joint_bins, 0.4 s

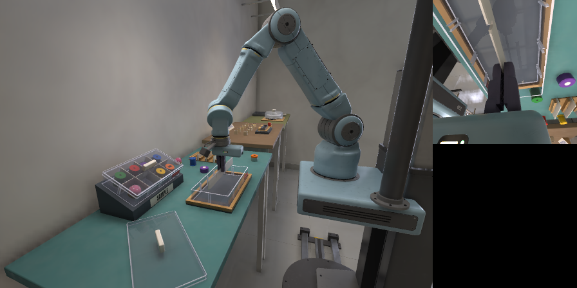R joints -27 31 2 119 -10 35 111, 447 207 90, 0 0 -100, 100 -1 0, 2. Torso joints 502. Camera 193 870 375, 36 -89 -27, -93 -37 -3

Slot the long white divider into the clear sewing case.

127 134 126 130 129 120 129 0 128
